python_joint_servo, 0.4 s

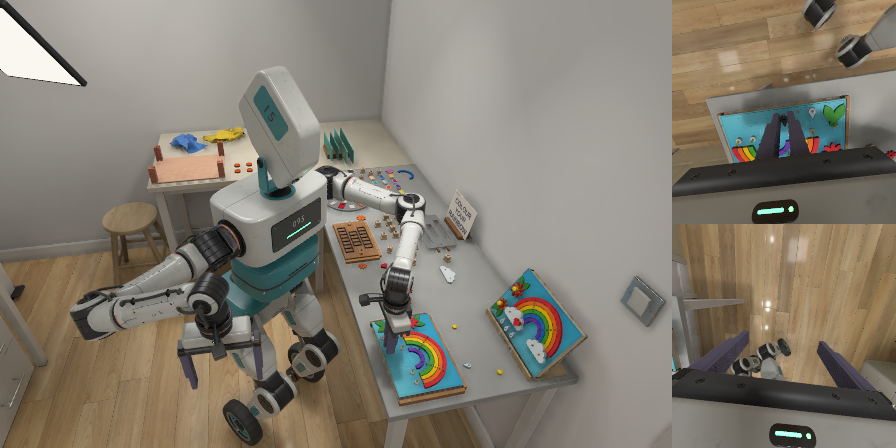R joints 142 83 -113 112 107 -114 72, 330 -420 233, 0 0 -100, -64 -77 0, 128. L joints 92 9 -94 77 -87 87 -60, 493 1 62, 0 0 -100, -79 61 0, 14. Torso joints 300. Base. Camera 859 -707 1064, -51 63 -59, 77 64 2
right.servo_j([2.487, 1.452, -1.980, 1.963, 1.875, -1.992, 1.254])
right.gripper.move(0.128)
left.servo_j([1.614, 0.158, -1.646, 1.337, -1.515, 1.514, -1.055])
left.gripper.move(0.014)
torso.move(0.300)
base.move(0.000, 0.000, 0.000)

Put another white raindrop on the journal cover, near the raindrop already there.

left.servo_j([1.608, 0.159, -1.649, 1.336, -1.519, 1.509, -1.056])
left.gripper.move(0.000)
